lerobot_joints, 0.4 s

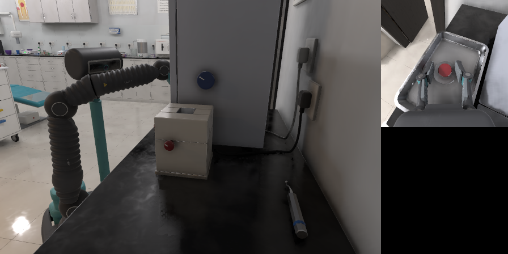R joints -76 -3 83 -3 48 4, 213 550 985, 24 76 -60, 95 -30 0, 48. Torso joints 135. Camera 1008 -81 1242, -77 53 -35, 57 82 1
{"j1.pos": -75.5, "j2.pos": -3.5, "j3.pos": 82.8, "j4.pos": -3.5, "j5.pos": 47.6, "j6.pos": 4.3, "grip.pos": 50, "t1.pos": 135.5}

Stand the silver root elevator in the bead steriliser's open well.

{"j1.pos": -73.6, "j2.pos": -7.0, "j3.pos": 84.2, "j4.pos": 6.7, "j5.pos": 45.6, "j6.pos": 4.9, "grip.pos": 7, "t1.pos": 135.4}
